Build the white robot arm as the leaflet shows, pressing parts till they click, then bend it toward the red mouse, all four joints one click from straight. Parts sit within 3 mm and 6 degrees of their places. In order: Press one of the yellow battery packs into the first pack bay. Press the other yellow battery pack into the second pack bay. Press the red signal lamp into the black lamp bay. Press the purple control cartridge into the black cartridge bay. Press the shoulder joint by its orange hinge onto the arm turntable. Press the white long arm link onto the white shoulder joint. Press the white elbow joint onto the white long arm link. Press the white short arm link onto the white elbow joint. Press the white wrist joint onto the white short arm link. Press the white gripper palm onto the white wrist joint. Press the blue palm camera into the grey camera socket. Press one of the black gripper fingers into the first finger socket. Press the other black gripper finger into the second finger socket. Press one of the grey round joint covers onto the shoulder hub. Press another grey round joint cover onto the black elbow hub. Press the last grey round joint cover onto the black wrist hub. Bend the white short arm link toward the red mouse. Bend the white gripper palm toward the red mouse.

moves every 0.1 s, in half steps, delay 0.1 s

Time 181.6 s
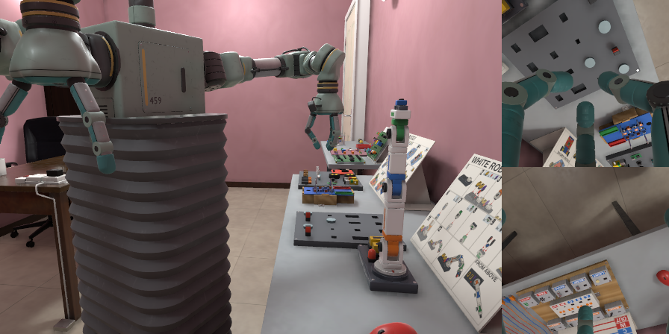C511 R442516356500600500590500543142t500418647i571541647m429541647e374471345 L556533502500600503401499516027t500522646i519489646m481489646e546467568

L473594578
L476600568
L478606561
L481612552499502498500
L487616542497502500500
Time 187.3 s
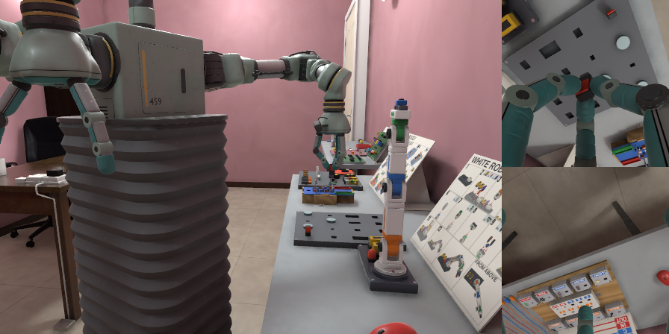C511 R442516356500600500590500543142t500418647i571541647m429541647e374471345 L560542489500600500401500517011t500513646i512493646m488493647e551470559

L526410421
L525410424
L525412424
L525412424
L527412422500500500500
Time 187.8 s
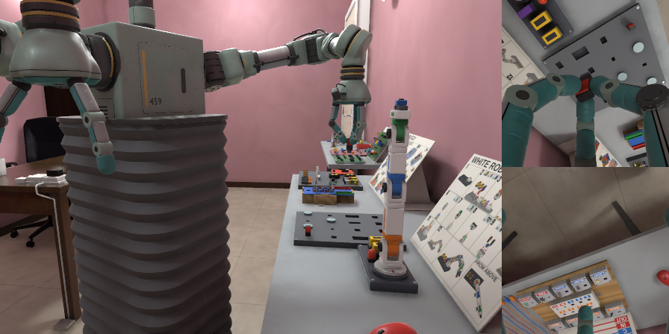C511 R442516356500600500590500543142t500418647i571541647m429541647e374471345 L567522470500600501402500518011t500513646i512493646m488493647e556457541

L527410422
L527412422
L525412424
L524412422
L526414421
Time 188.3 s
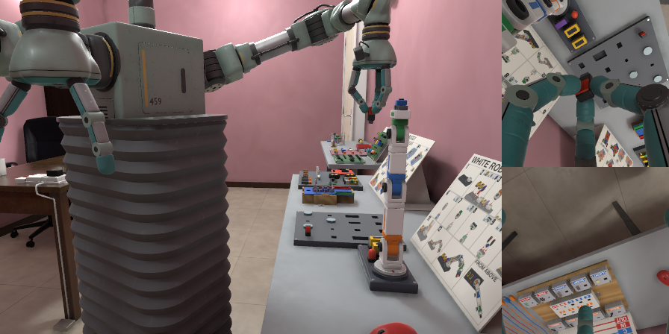C511 R442516356500600500590500543142t500418647i571541647m429541647e374471345 L573501452500600501402499518011t500513646i512493646m488493647e555445521

L527422422
L527438425
L521474444
L512508466
L506518488
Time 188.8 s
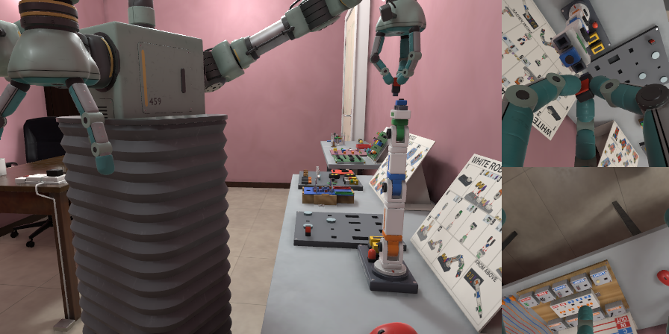C511 R442516355500600500590500543142t500418647i571541647m429541647e374471345 L579488434500600501402499518011t500513646i512493646m488493647e549438498

hold
hold
hold
L498498504
L498502504502500499500
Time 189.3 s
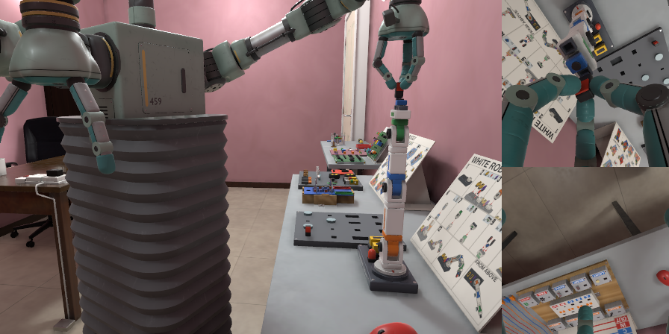C511 R442516356500600500590500543142t500418647i571541647m429541647e374471345 L580490433500600501402500518011t500513646i512493646m488493647e549440496

L501506504500498497500
L502508506500498497500
L500506507
L499504506
L498504504
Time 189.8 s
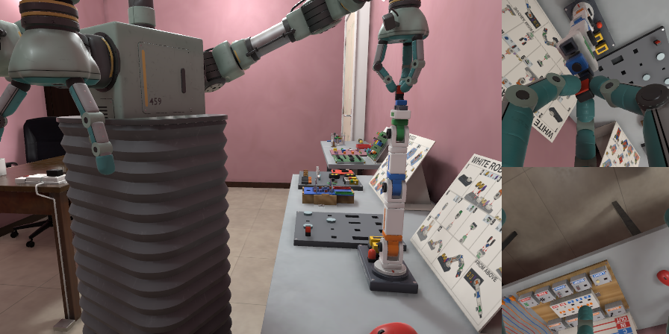C511 R442516356500600500590500543142t500418647i571541647m429541647e374471345 L580492433501600502401501517011t500513646i512493646m488493647e550440497

L498506504
L498506504
L498508504
L498508504
hold
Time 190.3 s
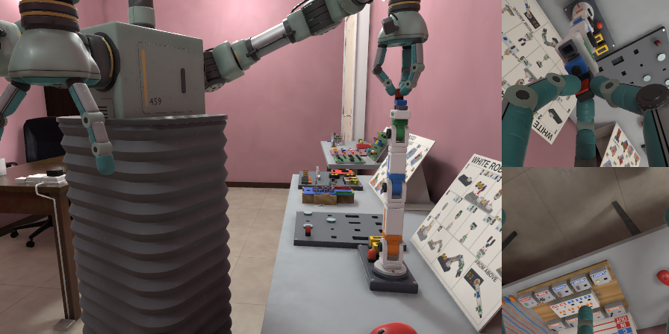C511 R442516356500600500590500543142t500418647i571541647m429541647e374471345 L580494433502600502401501517011t500513646i512493646m488493647e550441497

hold
L500504503t500499499i497502498m504502498
L500508503t500491495i487507492m514508492
L500512503t500483491i478512485m523513485
L499514506t500481490i475514483m525514482
L499516506
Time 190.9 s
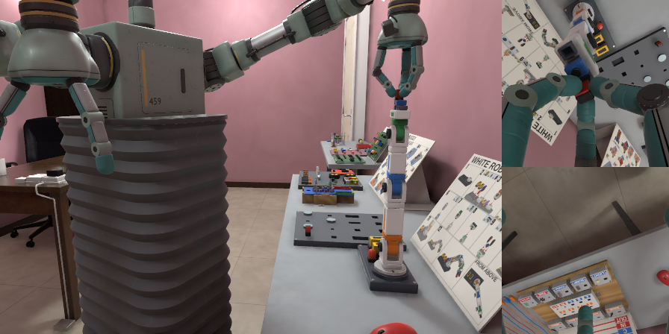C511 R442516356500600500590500543142t500418647i571541647m429541647e374471345 L580495433502600501401501517009t500512645i511494645m489494646e551442497

L501518504i476513483
L501520502
L501520502m525513483
hold
L500518503
L500512503
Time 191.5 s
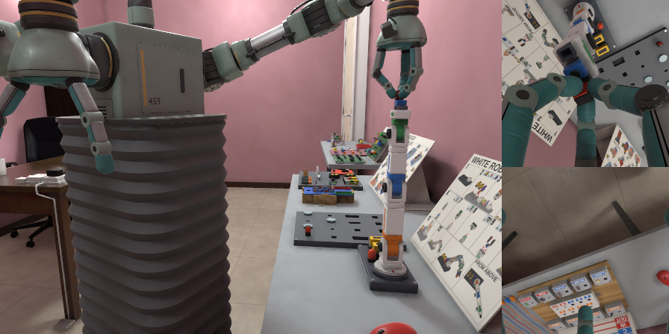C511 R442516356500600500590500543142t500418647i571541647m429541647e375471345 L579496434502600501401502517007t500510644i511495645m489495645e551442498

L501506502
L501500502
L500494503
L498492504
L498494504
hold
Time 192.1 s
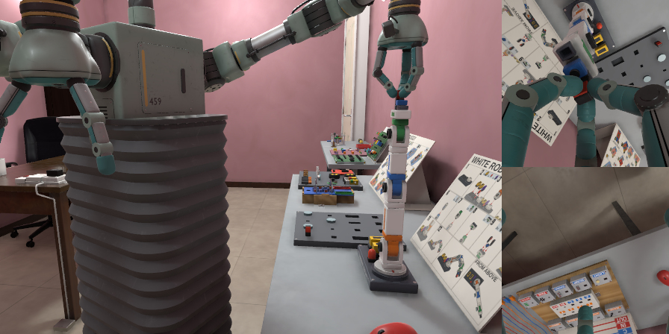C511 R442516356500600500590500543142t500418647i571541647m429541647e374471345 L580495433501600502401501517007t500511645i511495645m489495645e551442497

hold
Lt500491495i487507492m513507492
Lt500501500i499500500m501500500
Lt500502500i501499500m499499500
Lt500502500i502499500m498499500
Lt500503499i503499499m498498499
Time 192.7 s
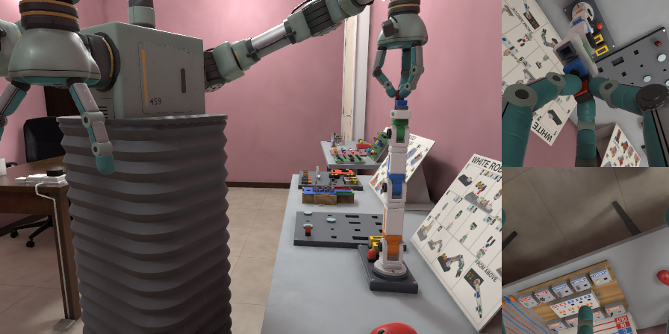C511 R442516356500600500590500543142t500418647i571541647m429541647e374471345 L580495433501600502401501517011t500513645i513494646m487494647e551442498

Li502499499m498499499
Lt500502500i501499500
hold
L499482506t500502501i501499501m498498501
L497452510t500503501i502498501
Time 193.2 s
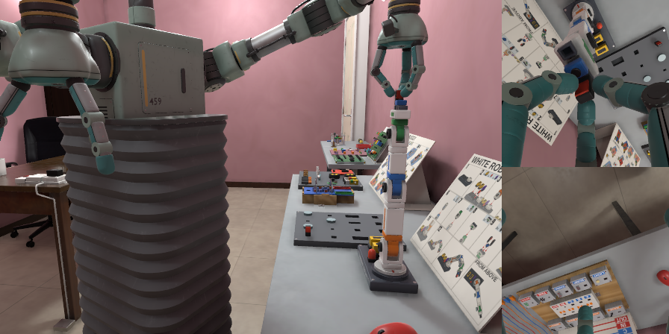C511 R442516356500600500590500543142t500418647i571541647m429541647e374471345 L580495433501600502401501517017t500516645i515493645m485493645e551442498

L483440528t500503502m498498501
L463460555
L450504580i501499501
L447544587t500501500
L452572583
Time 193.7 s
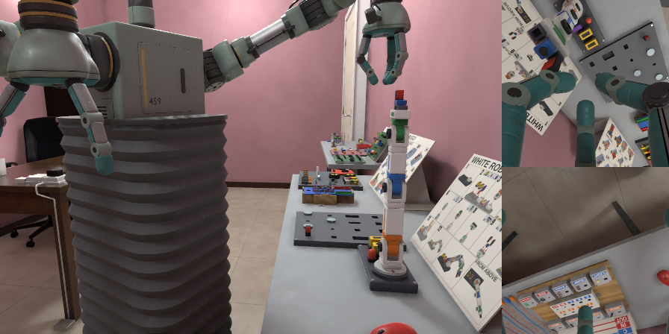C511 R442516356500600500590500543142t500418647i571541647m429541647e374471345 L573489443502600501401502517023t500519647i517491646m483491646e550436508

L453586575
L454592569
L455592566500500503500
L456592565
L457594567
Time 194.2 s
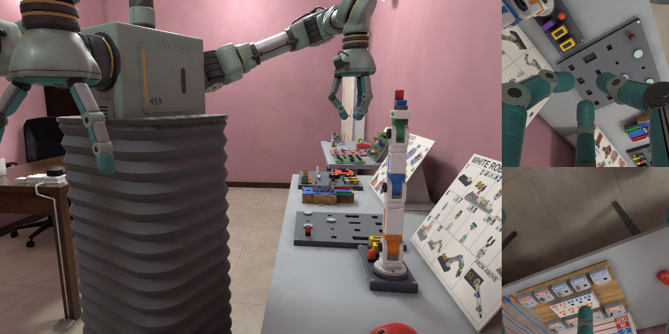C511 R442516356500600500590500543142t500418647i571541647m429541647e374471345 L563509460501600501401501517024t500520647i517490647m483491646e554444528

L459596565e510566557
L461596564
L461598561
L461600559498500501500
L462602556
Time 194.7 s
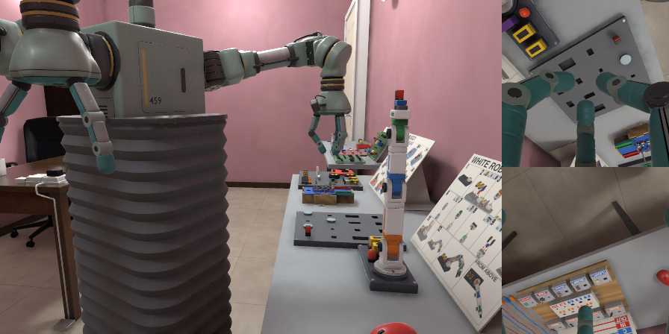C511 R442516356500600500590500543142t500418647i571541647m429541647e374471345 L553533475501600501401501517024t500520647i517490647m483491646e556458542

L464602552
L467606550
L470608547
L474610542
L476612535498500501500
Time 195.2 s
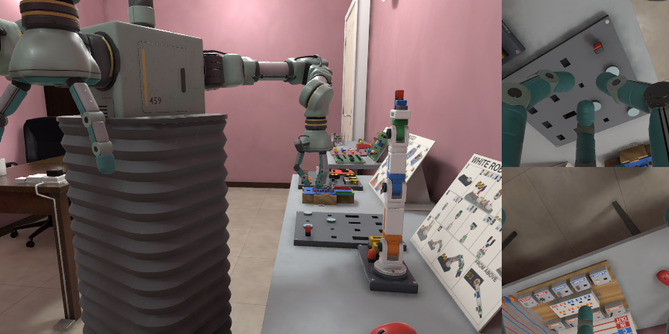C511 R442516356500600500590500543142t500418647i571541647m429541647e374471345 L546558486501600501401500517024t500520647i517490647m483491646e555474551

L480608527
L489596518
L494568509
L496534505
hold
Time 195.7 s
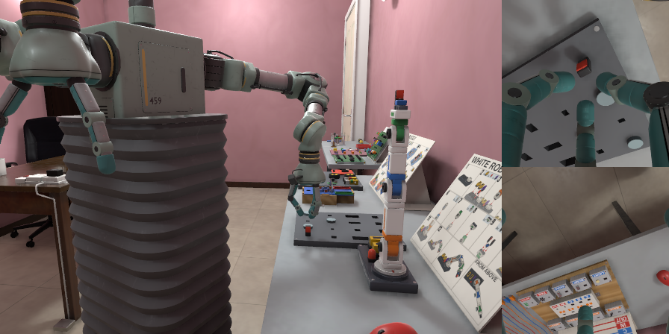C511 R442516356500600500590500543142t500418647i571541647m429541647e374471345 L543580491500600501401500517024t500520647i517490647m483491646e553488552

hold
hold
hold
L500518500i500499500m499499500
L500540497
L500550497
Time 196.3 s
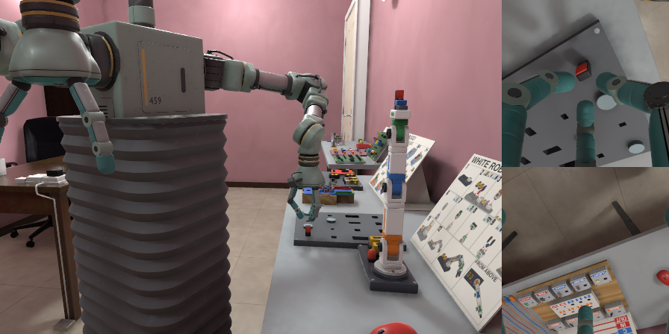C511 R442516356500600500590500543142t500418647i571541647m429541647e374471345 L543582491500600500401500517024t500520647i517490647m483490647e553489552

L500542500
L498524501
hold
L498500501
hold
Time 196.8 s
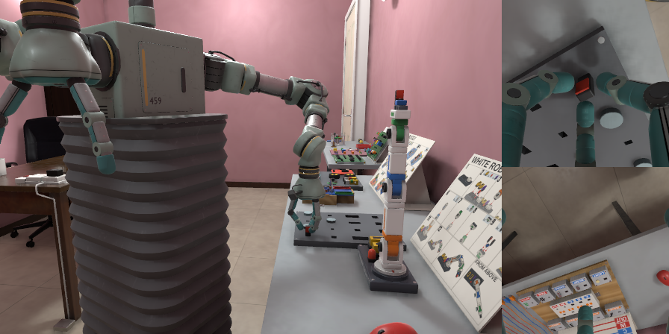C511 R442516356500600500590500543142t500418647i571541647m429541647e374471345 L543590491500600500401500517025t500520647i517490647m482490647e553494549

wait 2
Lt500494500i494504500m506504500
hold
Lt500495500
hold
Lt500498500i498501499m503501500
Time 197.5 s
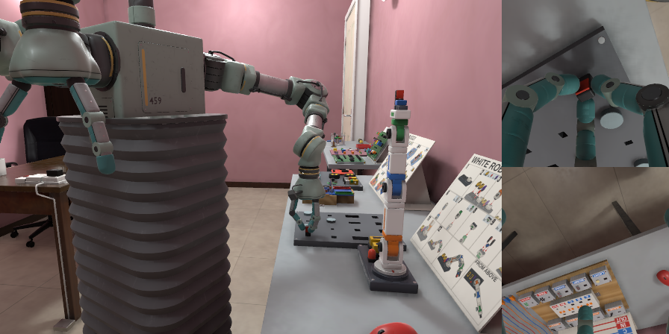C511 R442516356500600500590500543142t500418647i571541647m429541647e374471345 L543590490500600500401500517014t500515647i513493647m487493647e553495549

Lt500497499i497502498m504501499
Lt500496499i496502497m506502498
Lt500496499m506502498
Lt500496499i495503497m506503497
Lt500496498i494503497m506503496
hold
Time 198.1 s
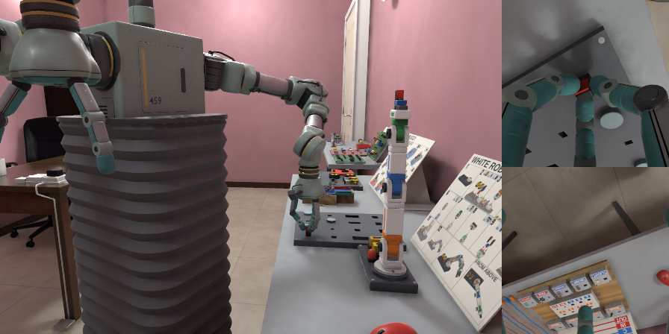C511 R442516356500600500590500543142t500418647i571541647m429541647e374471345 L543590491500600500401500517012t500513647i513493646m488493647e553494549

hold
hold
L498488501
L498476501
L498462501
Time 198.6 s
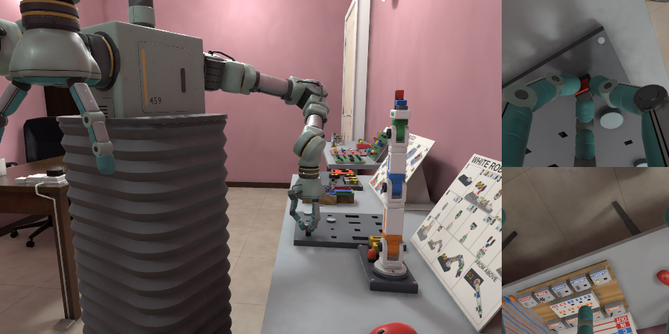C511 R442516356500600500590500543142t500418647i571541647m429541647e374471345 L543590490500600500401500517011t500513647i513493646m488493646e553494550

L498450501500502500500
L500430500500516500500
L502412499500534500500
L502400496500552500500
L502394493500564500500
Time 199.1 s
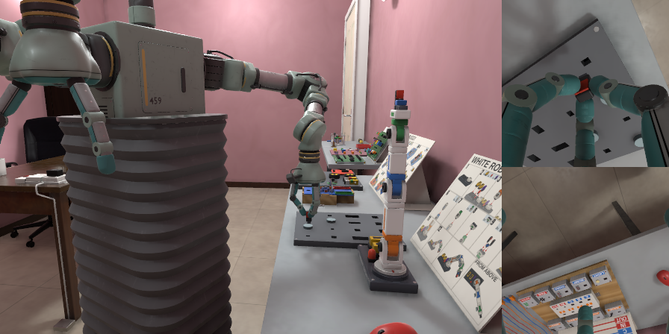C511 R442516356500600500590500543142t500418647i571541647m429541647e374471345 L543577490500600500404500526011t500513647i513493646m488493646e553487553

L506390491501568502500
L508388487501570502500
L510390480501570502500
L510392477500570500500
L514394472500570500500
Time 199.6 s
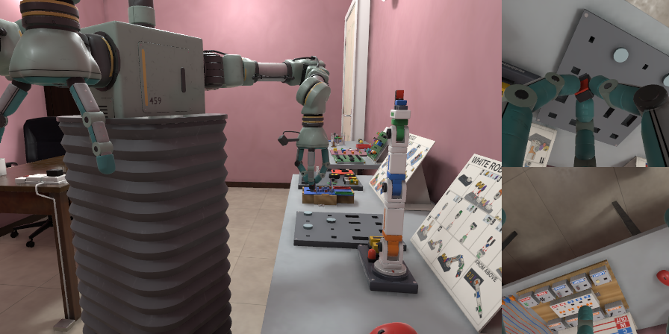C511 R442516356500600500590500543142t500418647i571541647m429541647e374471345 L545551487500600500431500573011t500513647i513493646m488493646e553474555

L517396470500570500500
L520398463503570500500
L523400460503570500500
L524402455500570500500
L526404451500568500500
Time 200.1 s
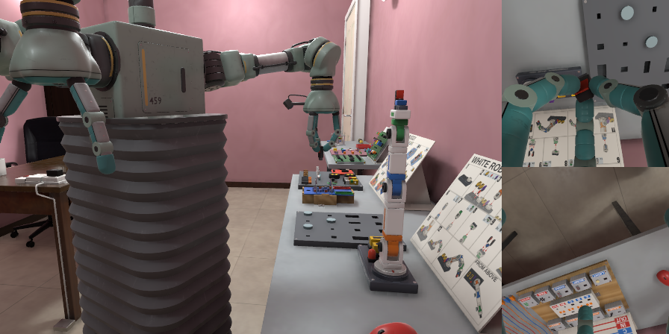C511 R442516356500600500590500543142t500418647i571541647m429541647e374471345 L549527479500600501482499598011t500513647i513493646m488493646e554462549

L528408447500568500500
L533412443500570500500
L535416439500570500500
L535418437500570500500
L537422433500570500500
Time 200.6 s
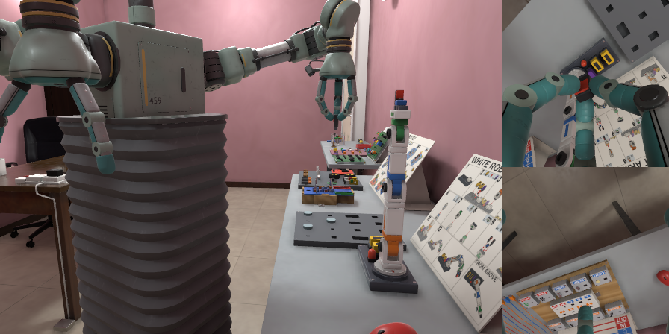C511 R442516356500600500590500543142t500418647i571541647m429541647e374471345 L556506466500600501537500593011t500513647i513493646m488493646e556452536

L537426430500570500500
L541430427500570500500
L541432427500570500500
L543436423498570501500
L544442422497570500500
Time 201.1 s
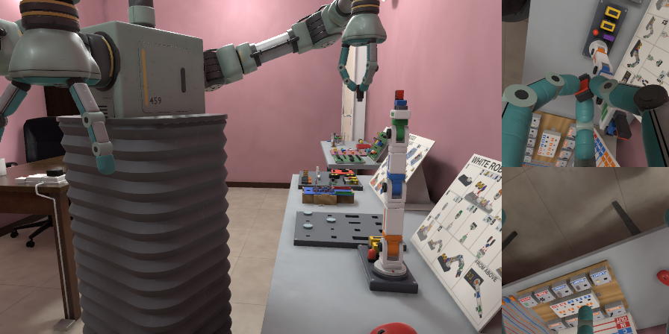C511 R442516356500600500590500543142t500418647i571541647m429541647e374471345 L566489449499600501582500558011t500513647i513493646m488493646e555446516

L548454417499570498500
L548472417499568498500
L539508429499566498500e475522389
L529542446499560498500
L518558471499546498500
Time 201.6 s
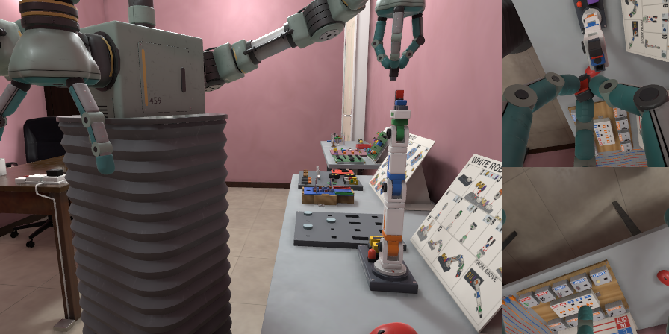C511 R442516356500600500590500543142t500418647i571541647m429541647e374471345 L576481429498600501600502505011t500513647i513493646m488493646e550446489

L508554491499528498500
L502532503499512498500
hold
hold
hold
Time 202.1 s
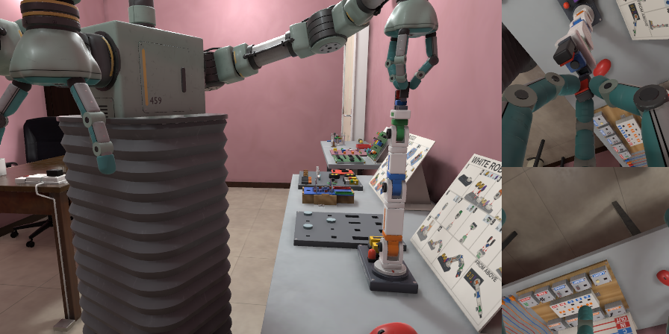C511 R442516356500600500590500543142t500418647i571541647m429541647e374471345 L579491425499600501598501482011t500513647i513493646m488493646e551454485

hold
hold
hold
L499500508
hold
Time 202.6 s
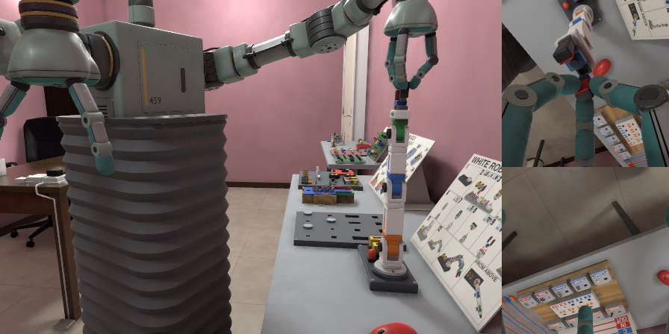C511 R442516356500600500590500543142t500418647i571541647m429541647e374471345 L579491425499600501598501482011t500513647i513493646m488493646e551454485

hold
hold
L498500504500498497500
L498502504501494494500
L496504505
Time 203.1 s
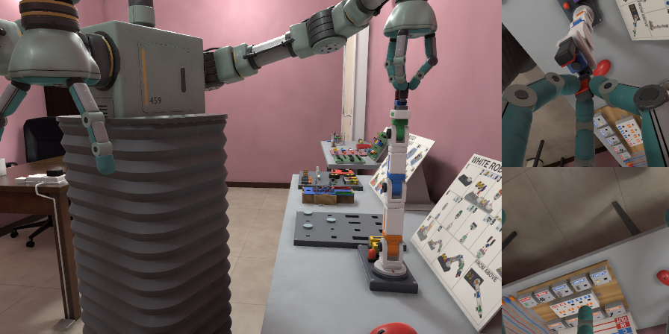C511 R442516356500600500590500543142t500418647i571541647m429541647e374471345 L579491425500600501598501483011t500513647i513493646m488493646e551455485

L498504507
L499504506
L501504504
L498504504
L498506504
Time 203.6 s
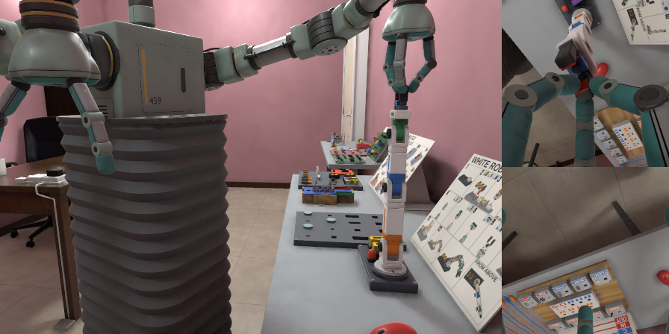C511 R442516356500600500590500543142t500418647i571541647m429541647e374471345 L579493425502600502599499485011t500513647i513493646m488493646e552456486

L498508504
L498508504
hold
hold
L498504504i496502499m503502499
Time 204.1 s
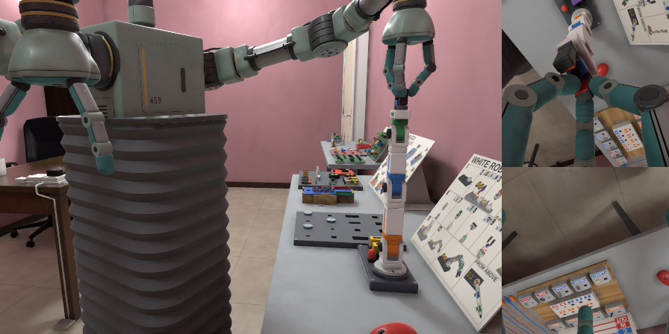C511 R442516356500600500590500543142t500418647i571541647m429541647e374471345 L579494425502600502599499485011t500513646i513493646m488493646e552457487

L500506503t500489494i486507492m513508492
L500510503t500482490i477513485m522513485
L498510504t500481489i475514482m525514482
L498514504
L499516506t500483490i476512483
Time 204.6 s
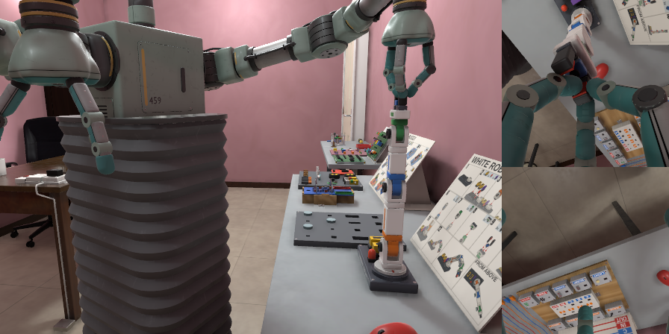C511 R442516356500600500590500543142t500418647i571541647m429541647e374471345 L579495425502600501599499485007t500510645i511495645m489494645e552458487

L501518504
L501520504
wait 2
L501512504
L501506504
L501498504
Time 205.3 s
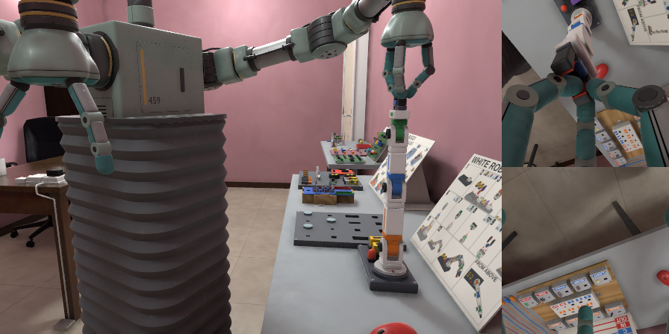C511 R442516356500600500590500543142t500418647i571541647m429541647e374471345 L578496425502600501599498485007t500510645i511495645m489494645e552458487

L501492504
L498492504
hold
hold
hold
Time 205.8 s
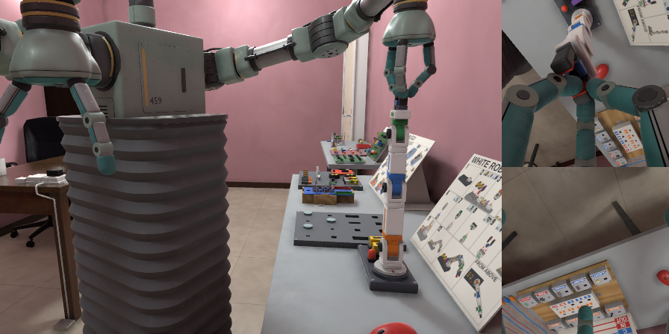C511 R442516356500600500590500543142t500418647i571541647m429541647e374471345 L579495425501600502599499485007t500510645i511495645m489494645e552457487

hold
Lt500491495i487507492m513507492
Lt500499500i499500500m501500500
Lt500501500i501499500m499499500
Lt500502500i502499500m498499500
Lt500503499i502499499m497499499
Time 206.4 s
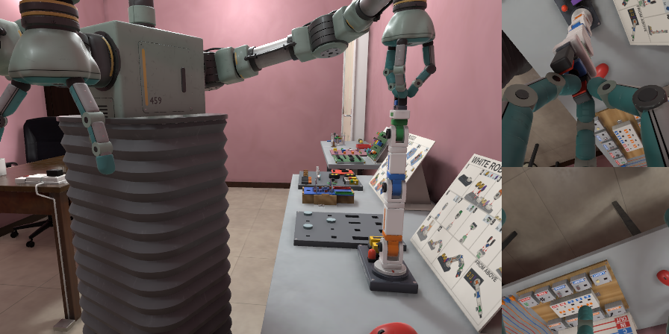C511 R442516356500600500590500543142t500418647i571541647m429541647e374471345 L579495425502600502599499485010t500511646i513494646m488493646e552457487

Lt500504499i503498499m497498499
Lm498499500
Lt500503500
L498482507t500503501i501499501m499499501
L497452512t500503501i501499501m499499501
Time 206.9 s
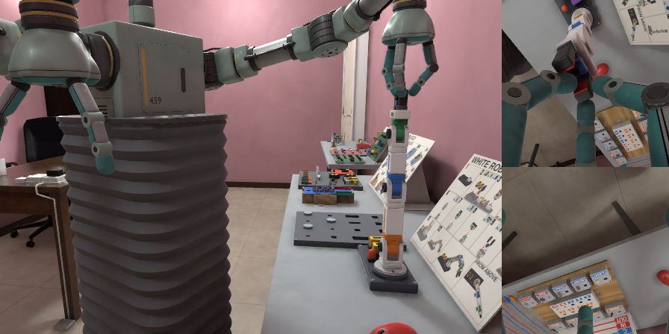C511 R442516356500600500590500543142t500418647i571541647m429541647e374471345 L579495425502600502599499485018t500516645i516492645m485492645e552457487

L492438533t500503501m499499501
L483452568t500502501m499499501
L477490597e526486605
L474528609m499499500e529508623
L476556608e527534617
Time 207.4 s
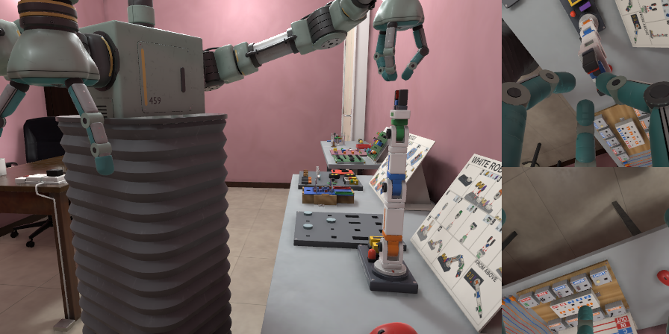C511 R442516355500600500590500543142t500418647i571541647m429541647e374471345 L576486435502600502599498485023t500520646i517491646m483491647e554450498

L475572601i500499501
L478578594
L477578590500502503500
L477580590
L477582590
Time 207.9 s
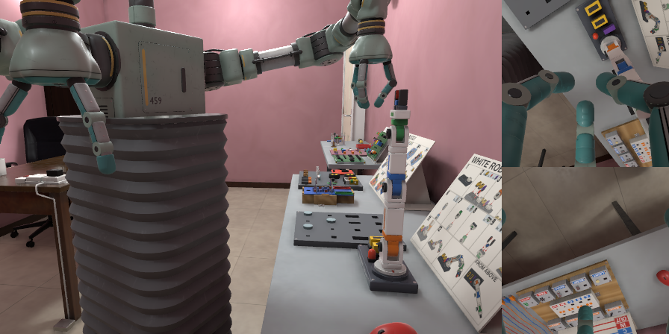C511 R442516356500600500590500543142t500418647i571541647m429541647e374471345 L571502458502600501599498485024t500520646i517490647m483490646e559461525

L479584588
L477584587
L479584586
L479582586
L479582586e466560585
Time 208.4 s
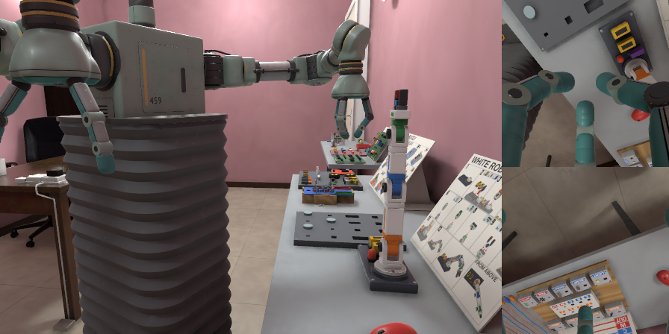C511 R442516356500600500590500543142t500418647i571541647m429541647e374471345 L566522478501600501599499484024t500520646i517490647m483490646e556475546

L477584587498500501500
L477584587
L479584586
L478582584
L478582584
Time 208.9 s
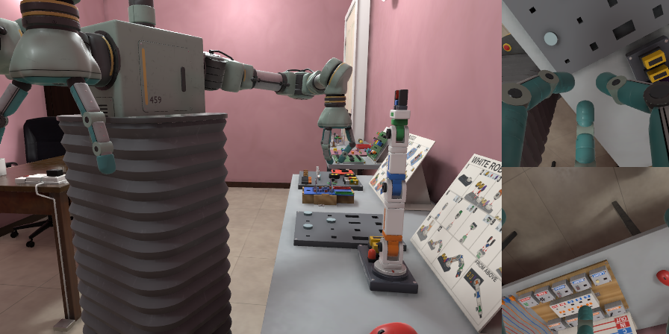C511 R442516356500600500590500543142t500418647i571541647m429541647e374471345 L562541496501600500599499484024t500520646i517490647m483490646e546486567

L478584584500502500500
L479584586
L479584586
L479582586
L478582584
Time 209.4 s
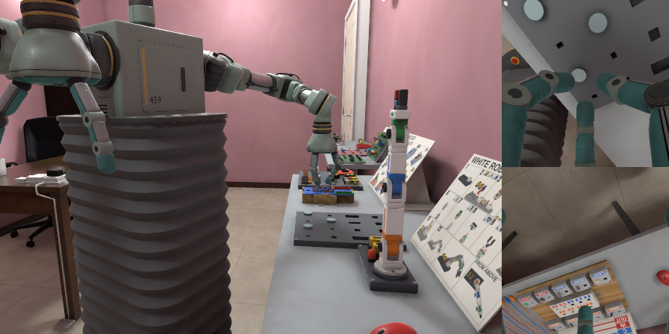C511 R442516356500600500590500543142t500418647i571541647m429541647e374471345 L557563518500600501599500483024t500520646i517490647m483490646e535486582

L478582584498500501500
L480578580
L481568572
L485548551
hold
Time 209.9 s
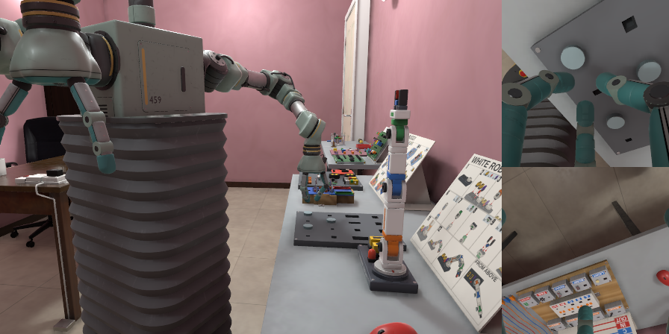C511 R442516356500600500590500543142t500418647i571541647m429541647e374471345 L552582537500600500599500483024t500520646i517490647m483490646e528483589

L496504508
hold
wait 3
L499498498
L499498496
hold
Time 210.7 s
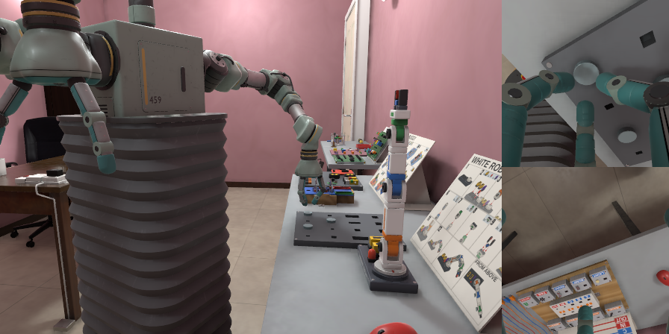C511 R442516356500600500590500543142t500418647i571541647m429541647e374471345 L551585540500600500599500483024t500520646i517490647m483490646e527483590

hold
L497496500
hold
L498498501t500503500i503498499m497498500
L498506501t500508500i507496499m493496500
L497516502i507496500
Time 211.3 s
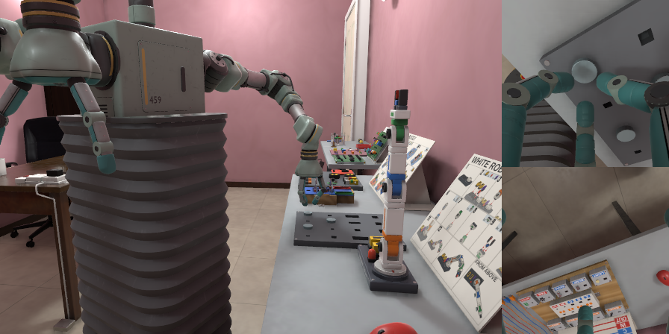C511 R442516356500600500590500543142t500418647i571541647m429541647e374471345 L552585539500600500599500483027t500522646i518489646m481489646e527483590

L496522501
L497522502
L498522501i501500500
L498522501
L497524500
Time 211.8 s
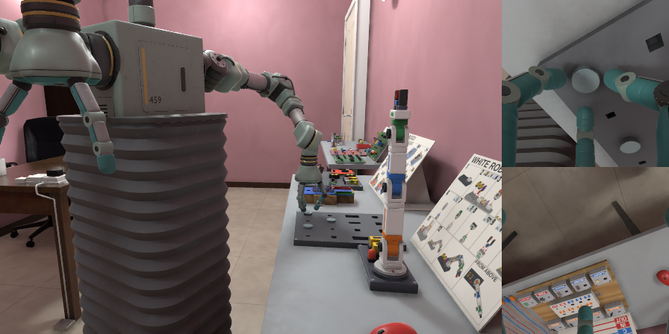C511 R442516356500600500590500543142t500418647i571541647m429541647e374471345 L551591540500600500599500483040t500528646i524486647m476486647e528486588

L497522500
L498514501
L498506501
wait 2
Lt500493500i494503500m506504500
Lt500496499i497502499m503502499
